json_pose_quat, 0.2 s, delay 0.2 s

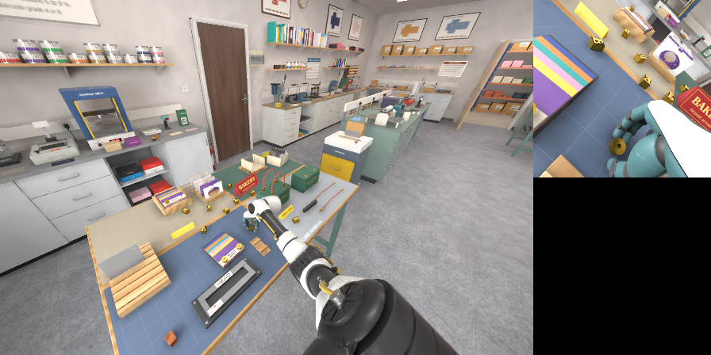R 543 -461 15, 0 0 -100, 99 15 0, 27, tips 15 24 125, 24 65 126, 7 66 125, -10 41 66, -21 39 60. Base. Head -46 32. Camera 55 -69 712, 59 -60 -54, -72 -70 0
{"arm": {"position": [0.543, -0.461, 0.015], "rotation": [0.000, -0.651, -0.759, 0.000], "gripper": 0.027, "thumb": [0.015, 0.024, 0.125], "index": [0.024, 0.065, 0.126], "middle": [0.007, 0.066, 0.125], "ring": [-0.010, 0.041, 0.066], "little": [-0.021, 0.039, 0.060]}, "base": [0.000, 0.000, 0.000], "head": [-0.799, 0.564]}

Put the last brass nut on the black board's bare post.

{"arm": {"position": [0.543, -0.461, 0.014], "rotation": [-0.001, -0.651, -0.759, -0.002], "gripper": 0.003, "thumb": [0.015, 0.033, 0.125], "index": [0.024, 0.055, 0.126], "middle": [0.007, 0.057, 0.126], "little": [-0.021, 0.039, 0.059]}, "head": [-0.796, 0.564]}
